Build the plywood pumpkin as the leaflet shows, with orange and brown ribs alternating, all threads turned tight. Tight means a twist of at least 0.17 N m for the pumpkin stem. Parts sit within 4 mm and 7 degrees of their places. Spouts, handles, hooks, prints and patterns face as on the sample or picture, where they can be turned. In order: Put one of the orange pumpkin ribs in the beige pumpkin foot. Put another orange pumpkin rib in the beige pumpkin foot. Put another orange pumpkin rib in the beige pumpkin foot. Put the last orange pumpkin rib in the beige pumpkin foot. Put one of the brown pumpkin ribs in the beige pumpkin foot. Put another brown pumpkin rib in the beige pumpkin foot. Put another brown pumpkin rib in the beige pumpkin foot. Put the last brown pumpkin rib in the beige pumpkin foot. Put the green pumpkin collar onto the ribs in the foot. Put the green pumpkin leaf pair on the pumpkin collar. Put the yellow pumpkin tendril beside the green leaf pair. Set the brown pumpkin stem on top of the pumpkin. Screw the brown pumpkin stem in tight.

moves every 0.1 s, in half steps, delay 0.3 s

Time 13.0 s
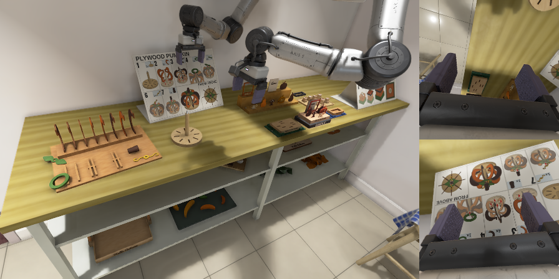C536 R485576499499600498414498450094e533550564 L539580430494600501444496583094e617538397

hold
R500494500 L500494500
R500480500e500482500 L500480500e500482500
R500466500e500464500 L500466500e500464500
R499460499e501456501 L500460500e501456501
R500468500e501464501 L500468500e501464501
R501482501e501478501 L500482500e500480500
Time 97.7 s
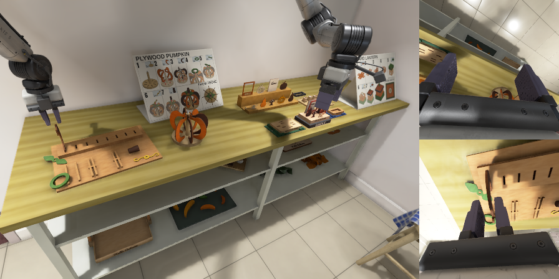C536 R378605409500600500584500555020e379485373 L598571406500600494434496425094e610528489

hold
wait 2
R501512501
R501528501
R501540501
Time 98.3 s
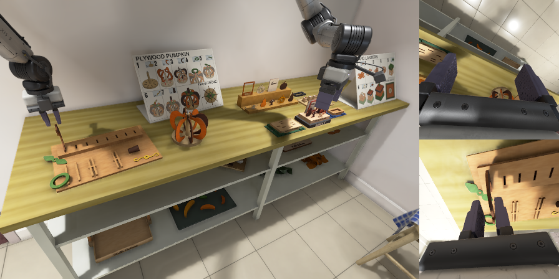C536 R378606409500600500584500555020e379486373 L598571406500600494434496425094e610528489

R501544501500502500500
R501540501
R501528501
R500514500
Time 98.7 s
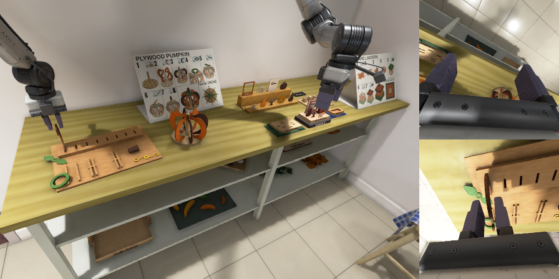C536 R378611409500600500584500555020e379490376 L598571406500600494434496425094e610528489

hold
hold
hold
R500500500499500501480
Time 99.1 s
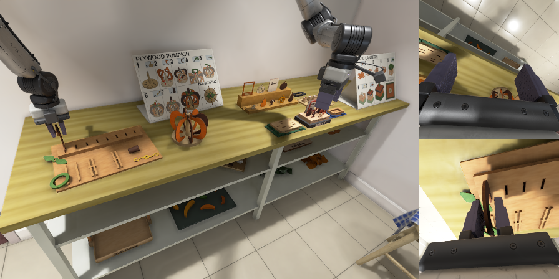C536 R379617409500600500584500554020e379495380 L598571406500600494434496425094e610528489

hold
R500500500500500500500
hold
hold
hold
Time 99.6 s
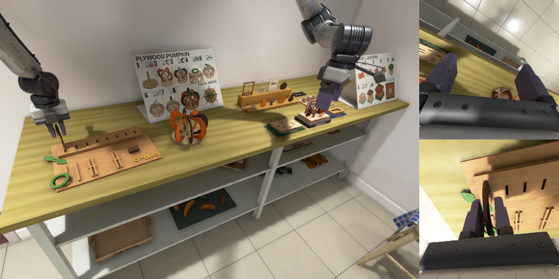C536 R379617409500600500584501554020e380495380 L598571406500600494434496425094e610528489

hold
hold
R503488500
R508468503
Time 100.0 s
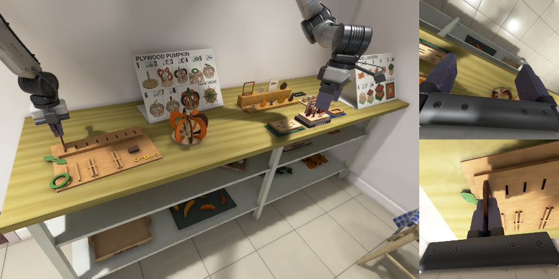C536 R379617409500600500584500554004e380495380 L598571406500600494434496425094e610528489

R529460508500494506500e507482461
R560470518501486516500e519502455
R578482523505478526500
R582490530513468534500
